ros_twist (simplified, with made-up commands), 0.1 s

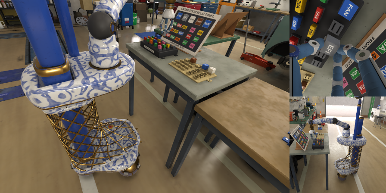R 613 223 973, -1 -1 -100, 100 1 -2, 15, tips 0 -35 146, 5 2 146, -5 3 146. Base. Camera -129 -655 1254, 44 64 -63, 85 -52 7

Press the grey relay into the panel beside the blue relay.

twist: {linear: {x: -0.003, y: 0.049, z: -0.062}, angular: {x: 0.00, y: 0.00, z: 0.00}}
gripper: {position: 0.032}
thumb: {thumb_x: 0.000, thumb_y: 0.000, thumb_z: 0.000}
index: {index_x: 0.000, index_y: 0.000, index_z: 0.000}
middle: {middle_x: 0.000, middle_y: 0.000, middle_z: 0.000}
cmd_vel: {linear: {x: 0.000, y: 0.000}, angular: {z: 0.00}}
